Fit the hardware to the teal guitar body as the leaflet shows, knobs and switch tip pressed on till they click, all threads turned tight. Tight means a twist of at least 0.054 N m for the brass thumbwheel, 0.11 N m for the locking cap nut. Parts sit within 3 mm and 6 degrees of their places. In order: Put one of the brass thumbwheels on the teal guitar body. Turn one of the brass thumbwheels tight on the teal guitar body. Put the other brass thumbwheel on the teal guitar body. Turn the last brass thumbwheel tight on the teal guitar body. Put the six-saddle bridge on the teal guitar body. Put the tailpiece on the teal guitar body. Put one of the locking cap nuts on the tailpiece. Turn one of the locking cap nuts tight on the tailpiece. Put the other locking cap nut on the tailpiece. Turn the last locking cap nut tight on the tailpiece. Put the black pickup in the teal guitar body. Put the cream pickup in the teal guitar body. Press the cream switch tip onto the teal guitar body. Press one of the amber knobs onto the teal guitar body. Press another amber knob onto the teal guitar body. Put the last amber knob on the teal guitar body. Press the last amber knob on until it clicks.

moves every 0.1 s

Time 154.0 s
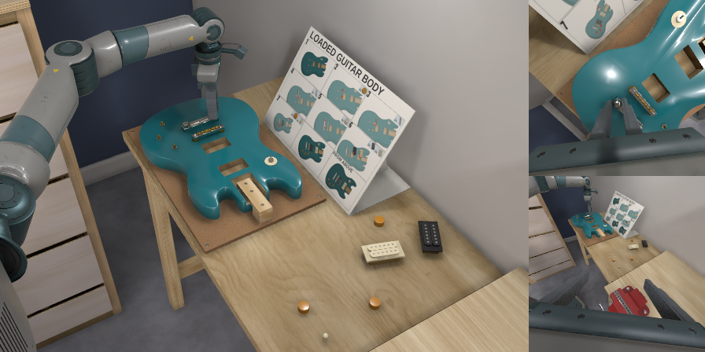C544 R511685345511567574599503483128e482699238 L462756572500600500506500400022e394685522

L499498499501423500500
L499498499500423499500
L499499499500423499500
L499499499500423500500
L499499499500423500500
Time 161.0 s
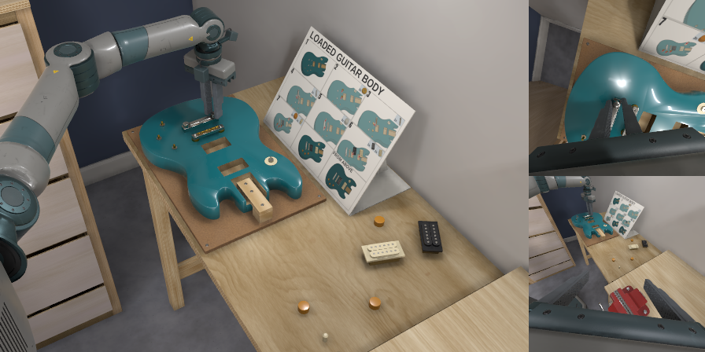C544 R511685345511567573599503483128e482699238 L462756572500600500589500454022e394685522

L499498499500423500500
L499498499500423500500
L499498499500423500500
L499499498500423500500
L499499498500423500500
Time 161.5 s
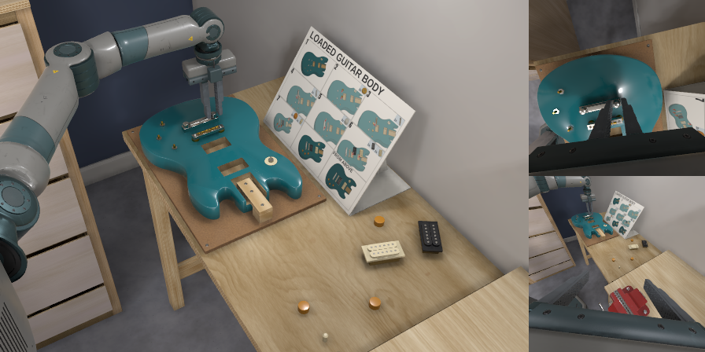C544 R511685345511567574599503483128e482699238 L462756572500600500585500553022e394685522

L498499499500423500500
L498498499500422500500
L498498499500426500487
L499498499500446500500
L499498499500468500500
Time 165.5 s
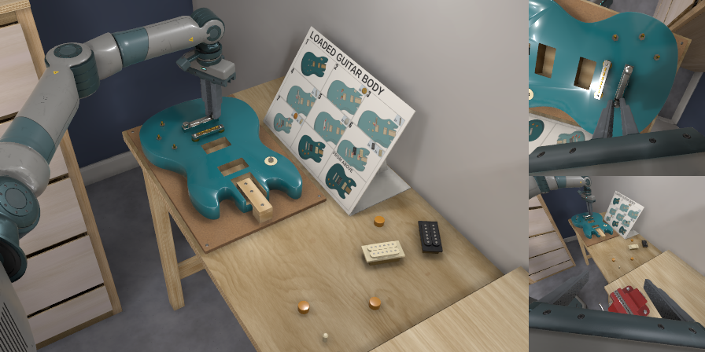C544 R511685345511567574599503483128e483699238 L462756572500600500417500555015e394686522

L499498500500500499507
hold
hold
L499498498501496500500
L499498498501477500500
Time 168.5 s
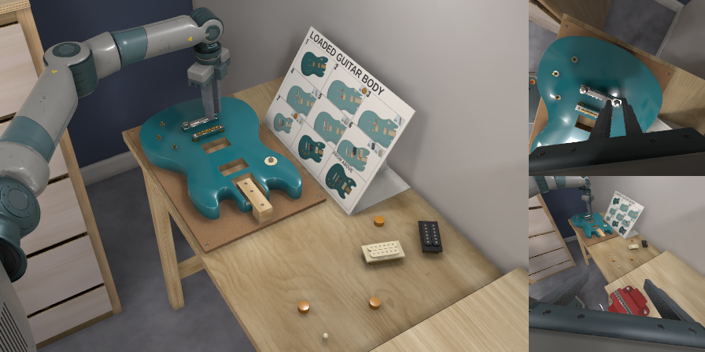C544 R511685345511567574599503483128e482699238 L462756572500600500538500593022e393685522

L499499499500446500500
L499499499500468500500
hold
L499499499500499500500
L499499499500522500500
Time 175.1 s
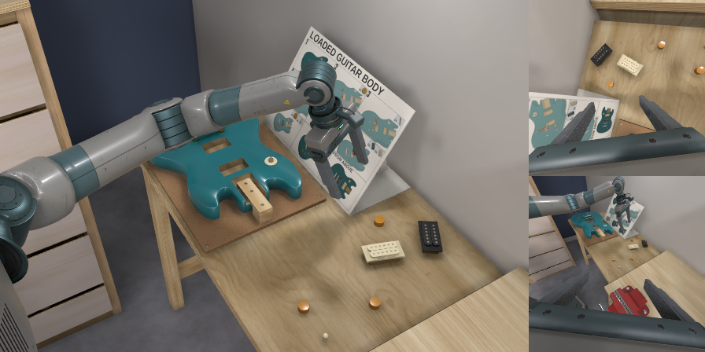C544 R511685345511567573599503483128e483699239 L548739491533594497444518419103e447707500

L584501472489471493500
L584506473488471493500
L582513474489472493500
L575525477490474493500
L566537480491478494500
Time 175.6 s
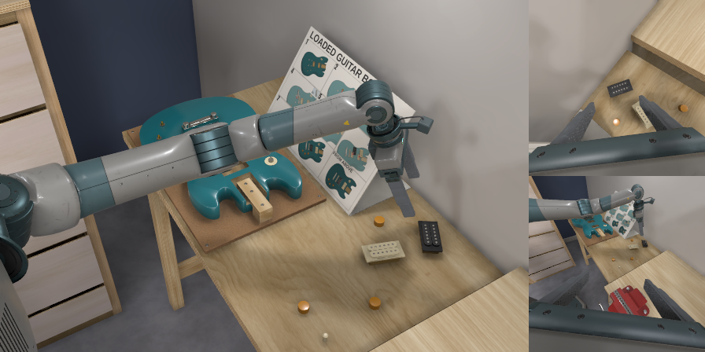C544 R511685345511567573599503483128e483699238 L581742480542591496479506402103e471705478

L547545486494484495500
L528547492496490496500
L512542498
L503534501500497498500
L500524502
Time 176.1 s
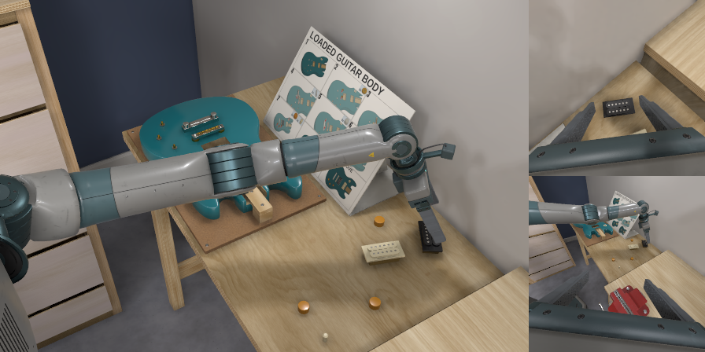C544 R511685344511567574599503483128e483699238 L594759477546589497494500400103e479707466

L499515500
hold
L498503499
hold
hold
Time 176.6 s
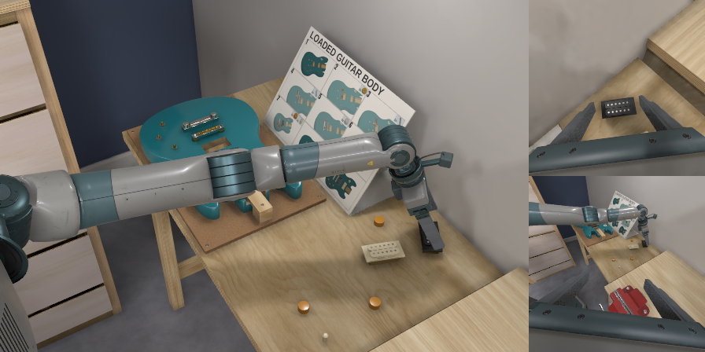C544 R511685344511567574599503483128e483699238 L594763477546589498494500400103e479709465

hold
L498499500
hold
L498503499
L497510498
L497515498
L497516498
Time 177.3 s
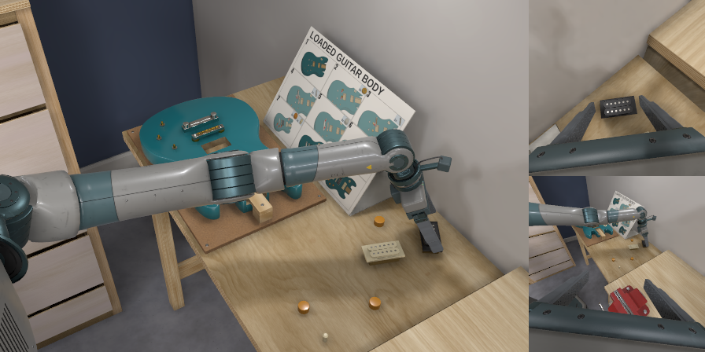C544 R511685344511567574599503483128e483699238 L594766477546589498494500400103e478710465

L498511499
L498507499
hold
hold
hold
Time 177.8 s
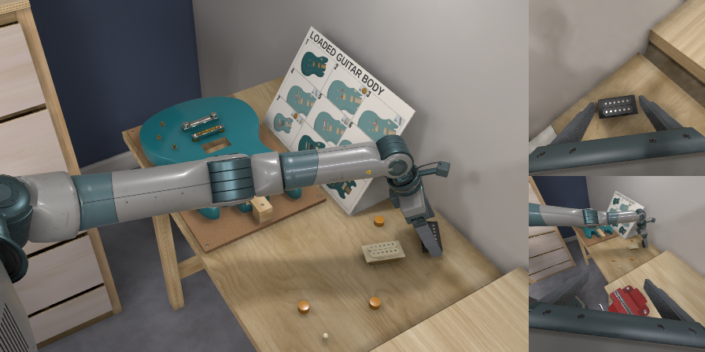C544 R511685344511567574599503483128e483699238 L594769477546589498494500400103e478712464

L498499499500500500479
hold
hold
hold
hold
L498499500500500500490
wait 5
L497499500
hold
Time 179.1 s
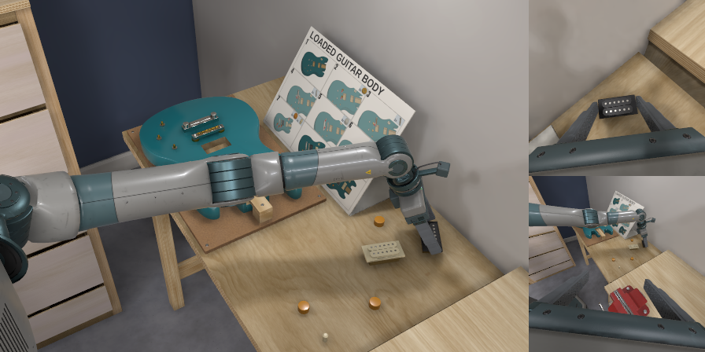C544 R511685344511567574599503483128e483699238 L594769477546589498494500400088e478711464

hold
L497499500
L497499500
hold
hold
L498488499
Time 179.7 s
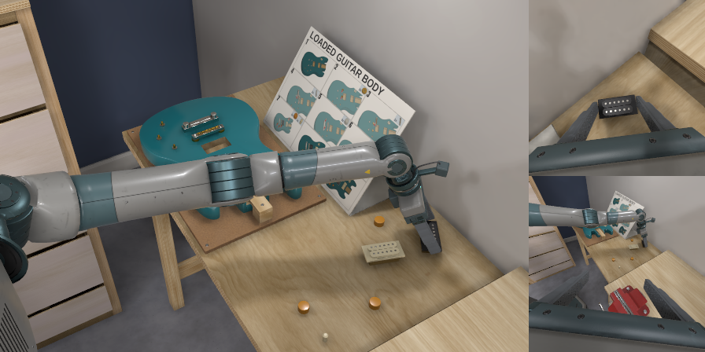C544 R511685344511567574599503483128e483699238 L594769477546589498494500400088e478712465

L497476499
L492458500499498501500
L482446501498495502500e495489515
L465444504497488504500
L449450506495482506500
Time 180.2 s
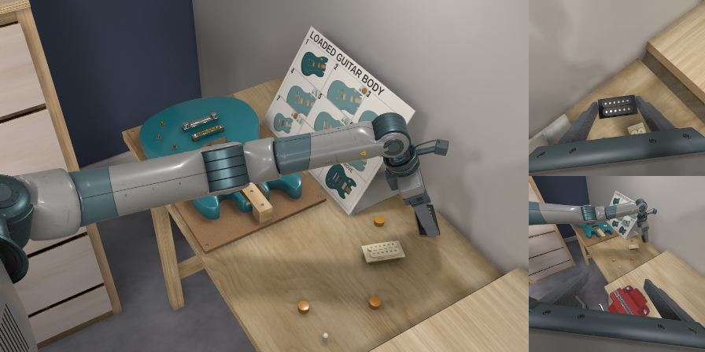C544 R511685344511567574599503483128e483699238 L588753477544590499502498400088e475709470

L432461509494475508500
L420472511494470510500
L411483512494467511500e462517537
L407491513495465511500e458512539
L406496515496463511500e452499545
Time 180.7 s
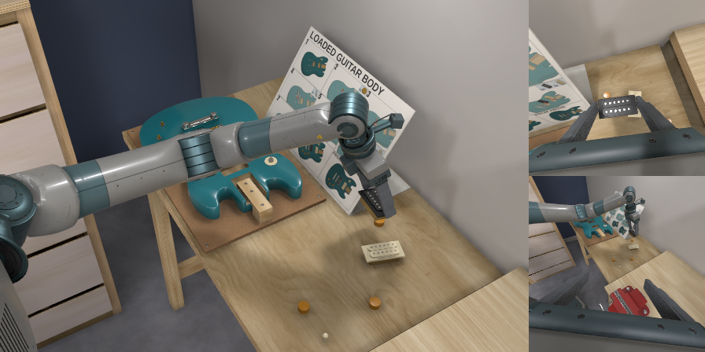C544 R511685345510567574599503483128e483699238 L557745482532594508542494409088e460715487

L406498518497462510500e448481551
L406500524498461510500e445466553
L407500529498461509500e444462549
L409501536499460508500e444463543
L412501542501459507500e444471536
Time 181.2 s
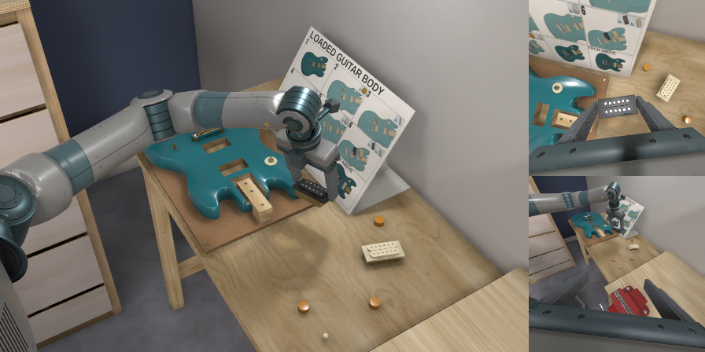C544 R511685345511567574599503483128e483699238 L522745492515597519582499442088e438705507

L416500549503459506500
L420499555505459505500
L425498560506460504500
L430497565507461503500
L434497568509462502500
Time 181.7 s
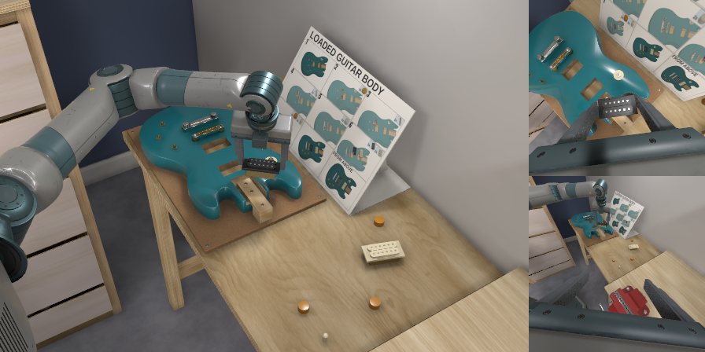C544 R511685345511567574599503483128e483699238 L493745514497596529600505492088e416696517

L437497570510462501500
L439498571512463500500
L440500570513465500500
L446504563512469500500
L454508553511474499500
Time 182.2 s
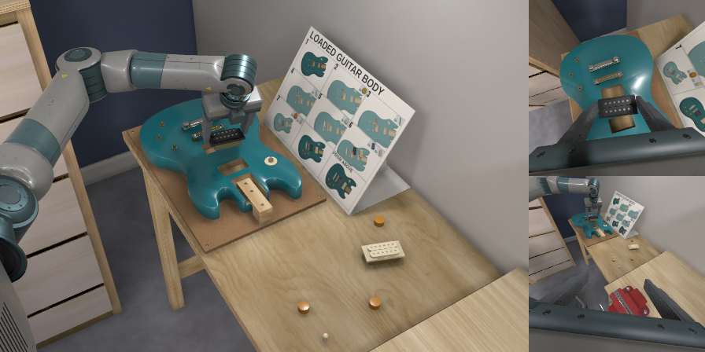C544 R511685345511567574599503483128e483699238 L470746541481591537592503539088e399688521

L468512536508482499500
L481514520
L492512508
L496510502
hold
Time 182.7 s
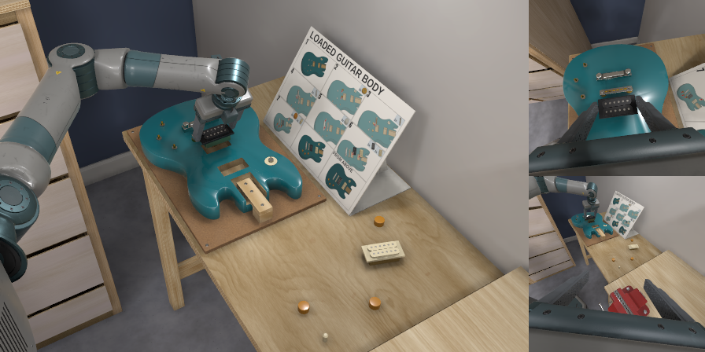C544 R511685345511567574599503483128e482699238 L464751548477589540586500550088e395686522

L499502499
hold
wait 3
L500498498
hold
hold
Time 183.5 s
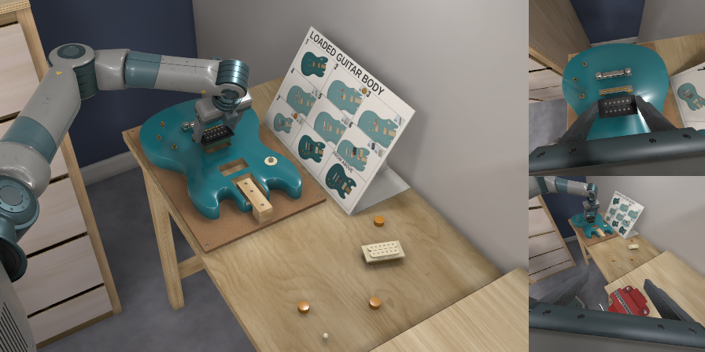C544 R511685345511567573599503483128e483699238 L465752548477589540587500550088e395686522

hold
L499498498
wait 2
L499503499
L499506499501499500500
L499507499
L499506499
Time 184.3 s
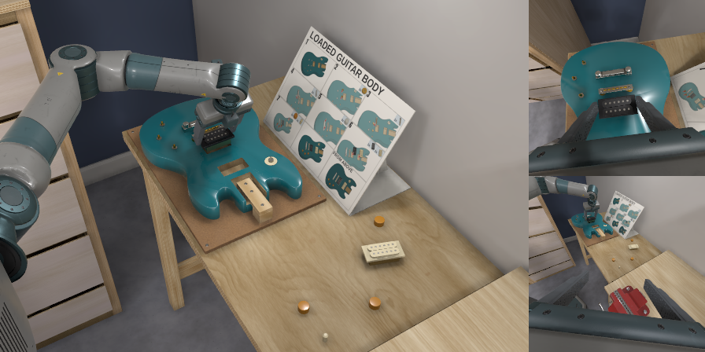C544 R511685345511567573599503483128e483699238 L465754548476588540586500551088e395687521

L499505499
L499504499
L499503499
hold
hold
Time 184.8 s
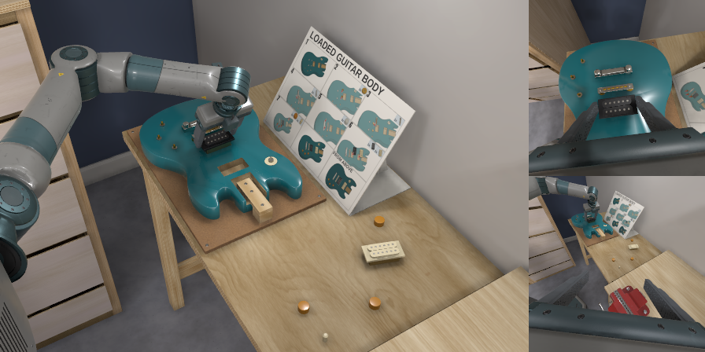C544 R511685345511567574599503483128e483699238 L464756548476588540586500551088e395687521

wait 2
L499502499
L499506499
L499509499
L499508499
L499505499
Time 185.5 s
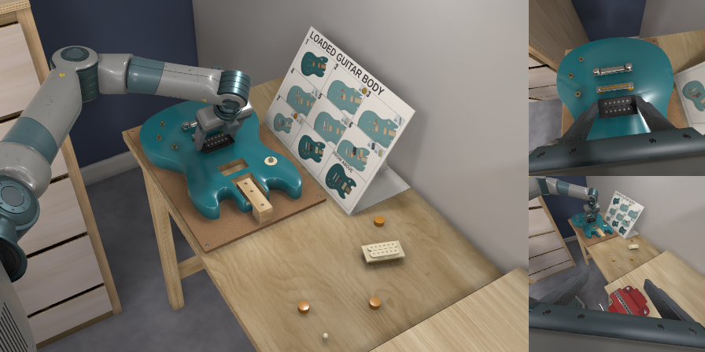C544 R511685345511567573599503483128e483699238 L464758548476588540586500551088e396688521

L499503499
hold
hold
hold
L499499499500500500510
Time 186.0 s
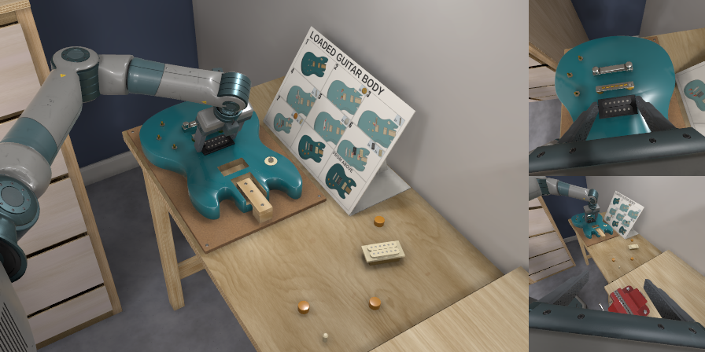C544 R511685345511567574599503483128e483699238 L464759548476588540586500551088e396688521

L499499499500500500507
hold
hold
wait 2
L499488499
L502479497500502500500
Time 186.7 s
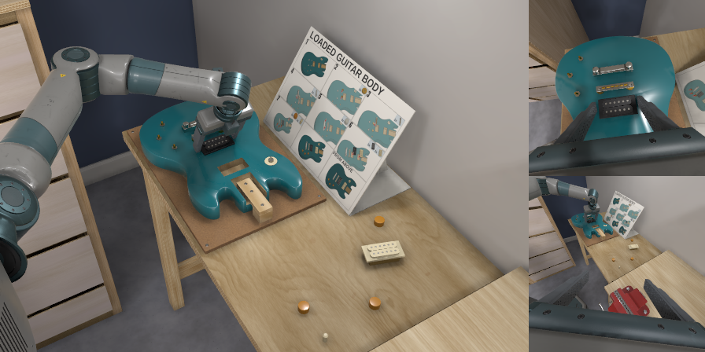C544 R511685345511567573599503483128e483699238 L464758548476588540586500551095e396688521

L515474486497509500500
L531476472494517500500
L549483458491526500500
L560489449489532500500
L567494444489536500500e543520491
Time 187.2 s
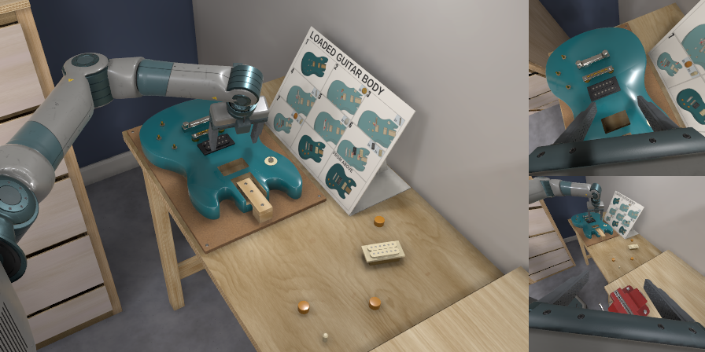C544 R511685345511567573599503483128e483699238 L480752536487592536597504525095e402691520

L568496442490538500500
L569497441492539499500
L570498440493539497500
L570499440494539496500
L570499440495539496460
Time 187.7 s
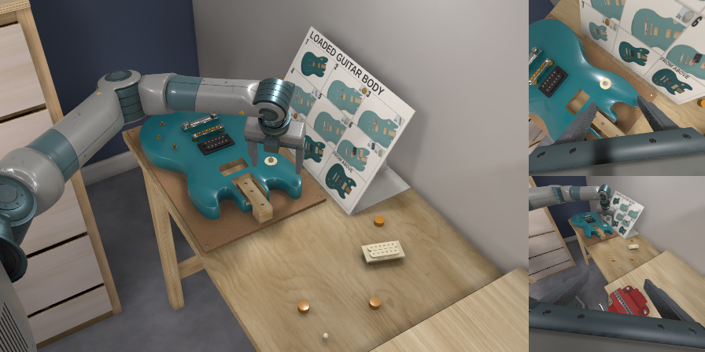C544 R511685345511567573599503483128e483699238 L507751514505596528596502473095e420699516

L570498440497540495460
L570498440499540495460
L570498440501540494500
L569498440502539493500
L570498440503539492500
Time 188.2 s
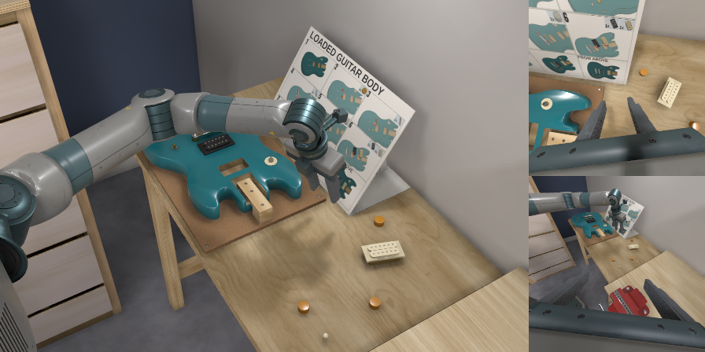C544 R511685345511567573599503483128e483699238 L535751491524595519569497427050e438704507

L569499440504539491500
L569502441506538490500
L565507444507536490500
L555514453507530491500
L542520464506523492500
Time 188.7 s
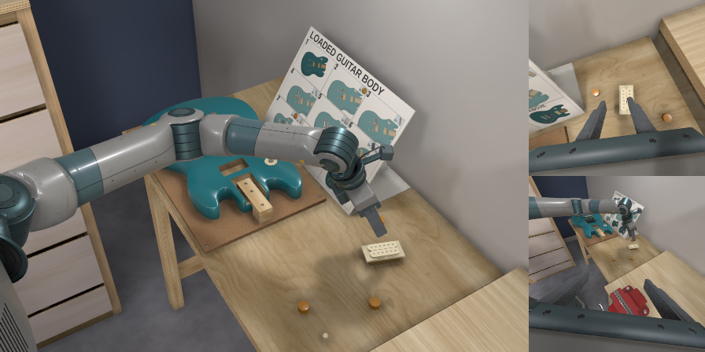C544 R511685344511567573599503483128e483699238 L561754470541591510527499404050e454708495

L526523477504514495500
L512523489
L504519496
L500514499500501499500
hold
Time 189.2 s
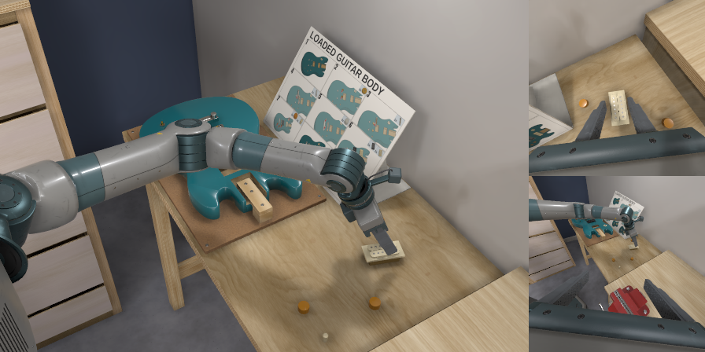C544 R511685345511567574599503483128e483699238 L565762466545589509518500402050e457712491

hold
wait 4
L499499500
L498499501
hold
hold
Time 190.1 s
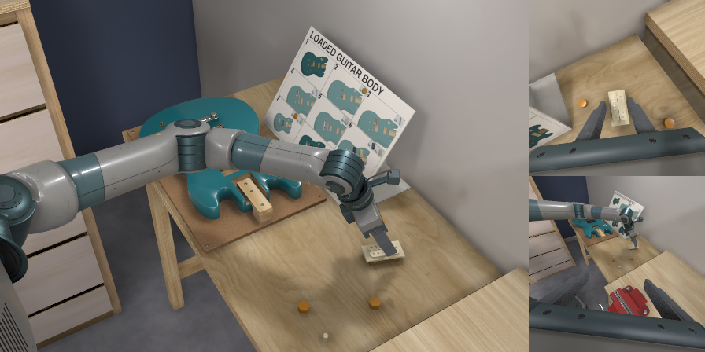C544 R511685345511567574599503483128e483699238 L565763466545589508518500402050e456713492

hold
hold
L499507499
L498515499
L498516499
L498511499
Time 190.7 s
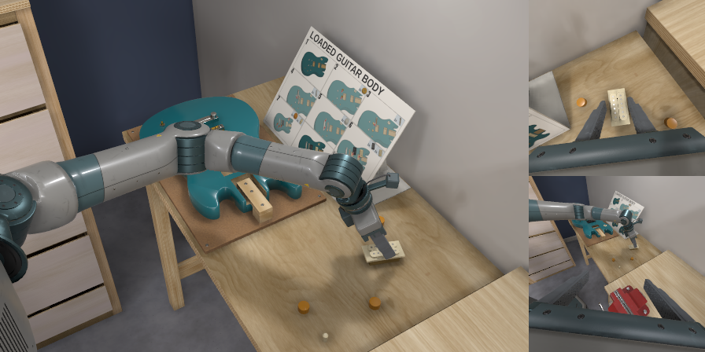C544 R511685345511567574599503483128e483699238 L565766466545589509518500402050e456714491

hold
hold
hold
L499499500500500499479
hold
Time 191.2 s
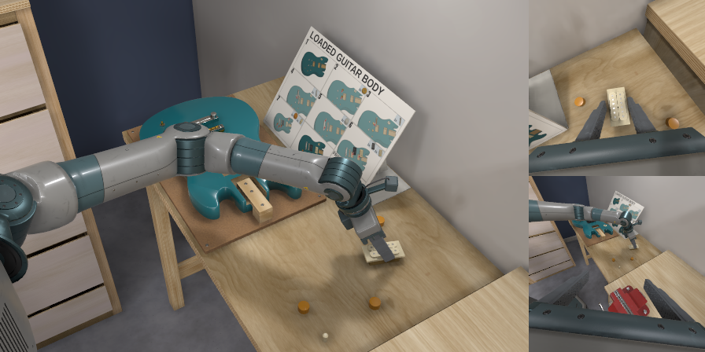C544 R511685345511567574599503483128e483699238 L565768466545589508518500402038e455715491

hold
L499499500500500500500
hold
hold
L499488499500500500490
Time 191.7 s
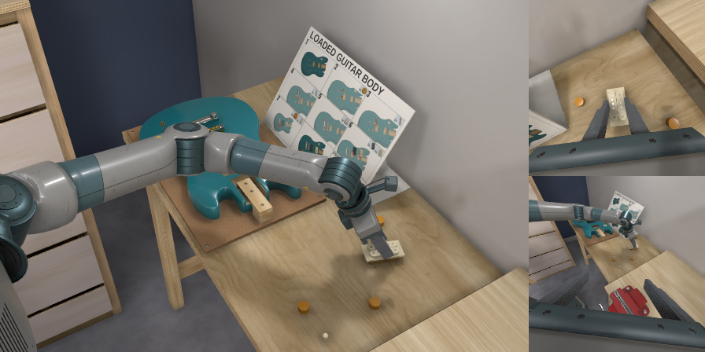C544 R511685344511567574599503483128e483699238 L565768466545589508518500402035e455715491

L498476500
L495456502
L489442506500499500500
L475436517500497500500
L460437527500495500500
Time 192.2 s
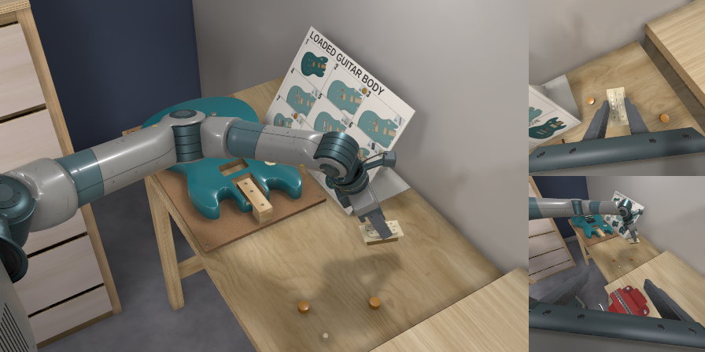C544 R511685344511567574599503483128e483699238 L561750469545589509520500402035e454709494

L444449539500494501500e458473538
L433463546500493501500
L427478551500492501500
L424488553499491501500
L422494554499491501500
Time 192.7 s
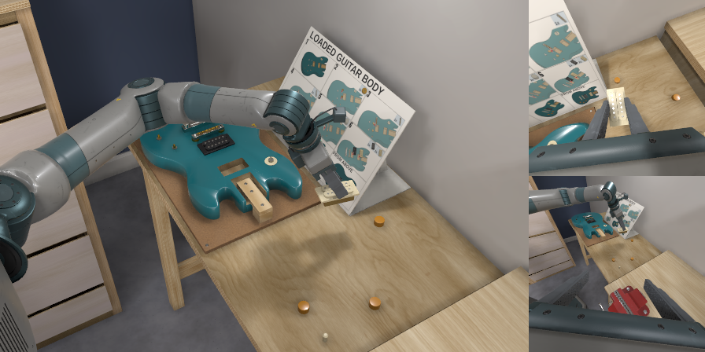C544 R511685345511567574599503483128e483699238 L536739487544589514529500404035e433700510

L422497554500491501500
L421498553500491501500
L421499553500491501500
L421500553500491501500
L422501553500491500500
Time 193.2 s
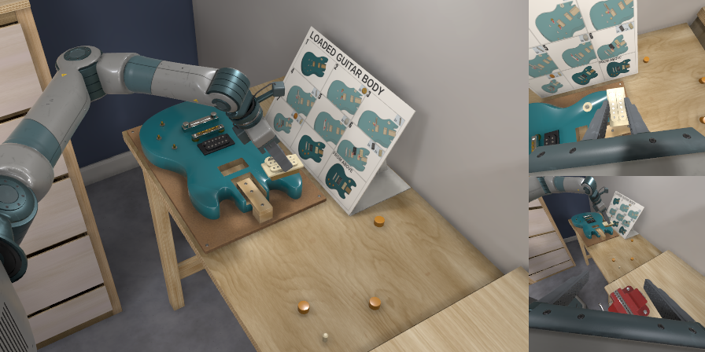C544 R511685345511567574599503483128e483699238 L505739508542589519541500409035e400688521

L423504552500491500500
L426508550500492500500e424451495
L437515542500493500500
L452522532500495500500
L469524520
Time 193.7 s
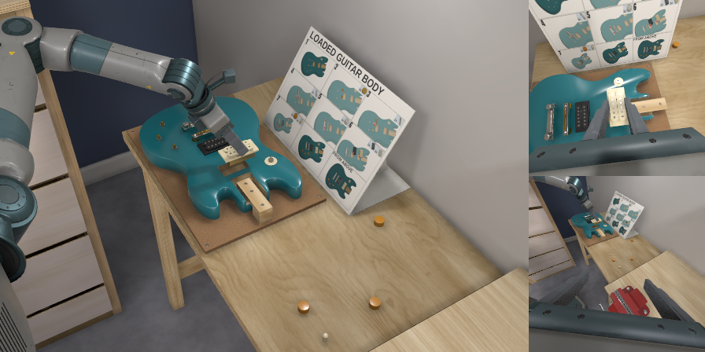C544 R511685345511567574599503483128e482699238 L481744525540589522549500413035e372670520

L484522510
L493516504
L497510500
L498505499
hold
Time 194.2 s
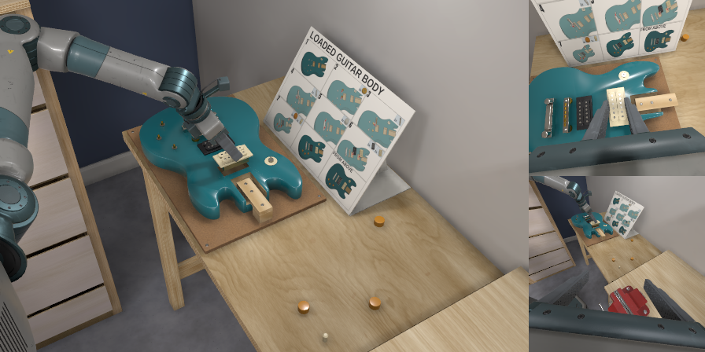C544 R511685345511567573599503483128e483699238 L478750527540589523550500413035e369668519

hold
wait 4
L500498498
hold
hold
hold
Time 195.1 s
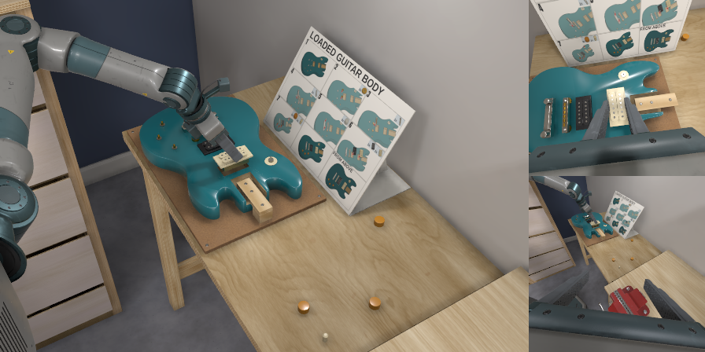C544 R511685345511567573599503483128e482699238 L479750527540589523550500413035e370668519

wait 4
L498503499501499500500
L498507499
L498508499
L498506499
L499504499
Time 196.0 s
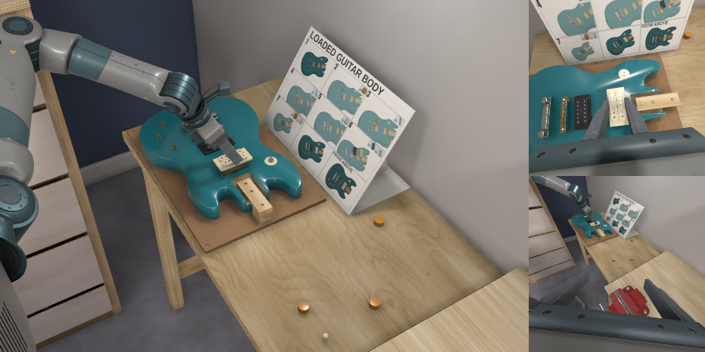C544 R511685345511567573599503483128e482699238 L478753527540589524551501414035e370669519

L499504499
hold
hold
hold
hold
L499503499
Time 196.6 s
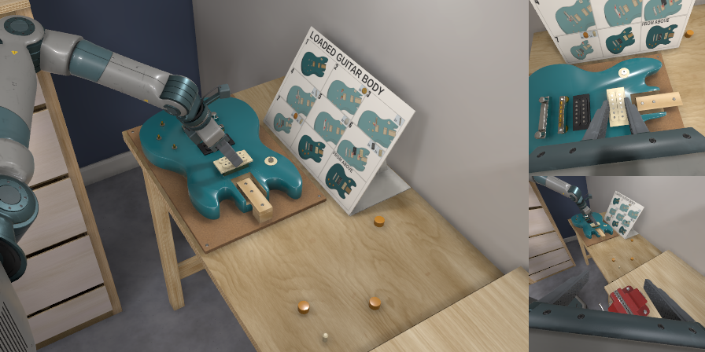C544 R511685345511567573599503483128e482699238 L478754527540589524550501414035e371669520

L499507499
L499509499
L499508499
L499505499
L499503499
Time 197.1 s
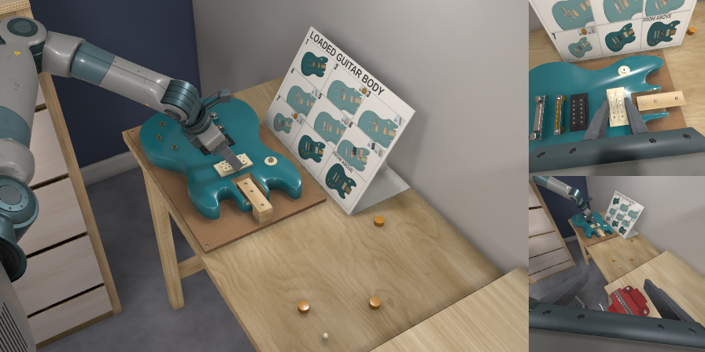C544 R511685345511567573599503483128e482699238 L478758527540589524551501414035e372670520

hold
hold
hold
hold
L499500499500500500514
hold
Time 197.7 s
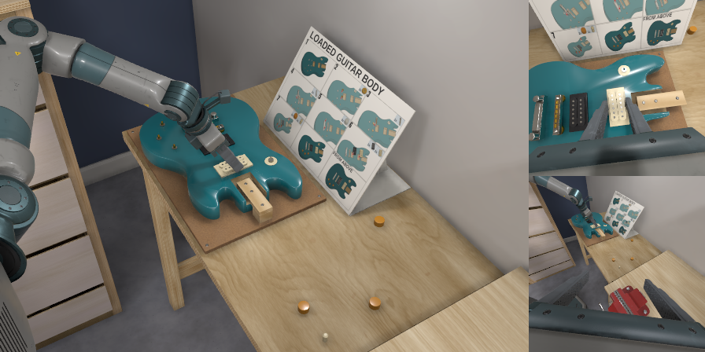C544 R511685345511567574599503483128e483699238 L478758527540589524551500414049e372670520

hold
hold
L499498499
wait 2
L499490499
L500483496
L507478481500501500500
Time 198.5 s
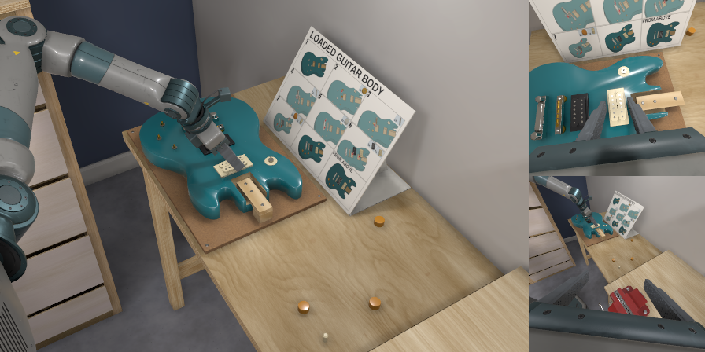C544 R511685345511567573599503483128e483699238 L478756526540589524551501414049e371669520

L515479462500503500500
L524483442500504501500
L530489429500505501500
L533493422500506501500
L534496419500506501500
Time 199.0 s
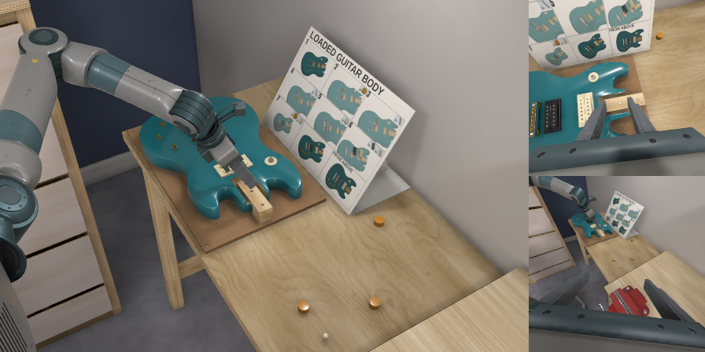C544 R512685345511567573599503483128e483699238 L489751503540589521545501411049e382677522

L534497418499506501500
L534498417499506501500
L535498417499506500500e579547486
L535498417500506500476e585544478
L534498417500506500500
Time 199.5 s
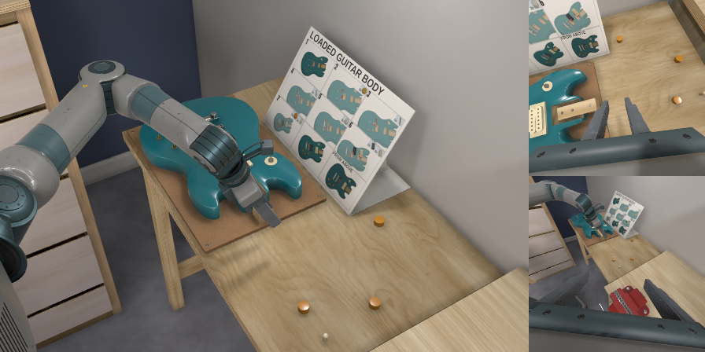C544 R511685345511567573599503483128e483699238 L503751472540590517538500408025e410695519

L534498417500506501500
L534498417500506501500
L534499417500506500500
L534500417500506500500
L534502417499506500500e573519444
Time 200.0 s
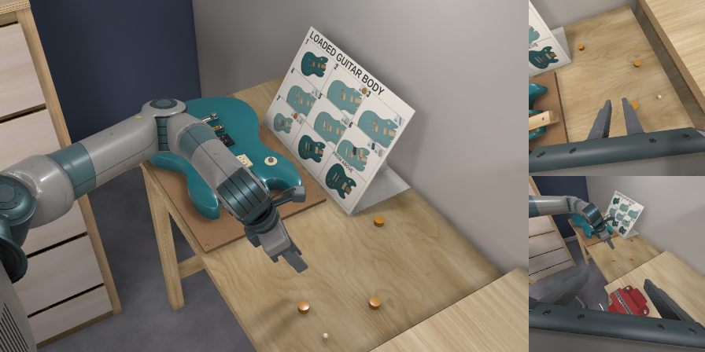C544 R511685345511567573599503483128e483699238 L517751440541590514531501405025e443708503

L534506419499506500500e567518440
L532512423500506500500e558516442
L525521436500505500500e542520451
L518527452500504499500
L510529472
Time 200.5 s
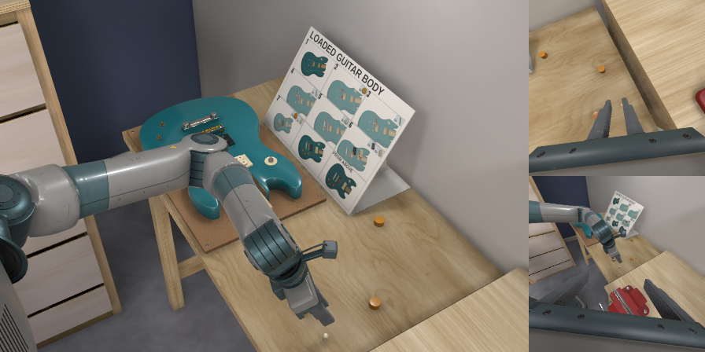C544 R512685344511567574599503483128e483699238 L528758414541591511524501403025e464715483

L505526486
L501520495
L500514499
hold
hold
